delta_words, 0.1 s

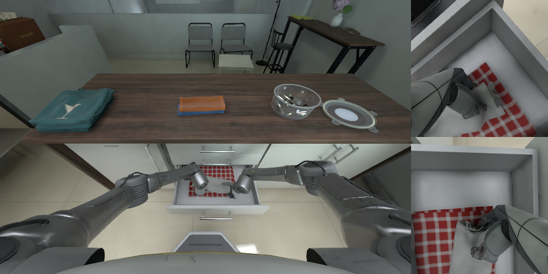R 138 919 357, -61 62 50, 48 78 -39, 36, tips 14 25 134, 24 77 135, 6 77 135, -11 77 131. L -47 925 383, -1 68 73, 0 -73 68, 0, tips 17 -39 134, 25 -55 136, 2 -54 136, -12 -51 131. Base. Head 0 49. Camera 1379, 0 75 66, 100 0 0

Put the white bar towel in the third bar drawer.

R right 17 near 1 tipnear 1 ccw 4 tipright 1 close 1t500499500i500501500m500500500r500500501 L right 0t506458477i493526487m504514492r500499500 B500500500 E500500
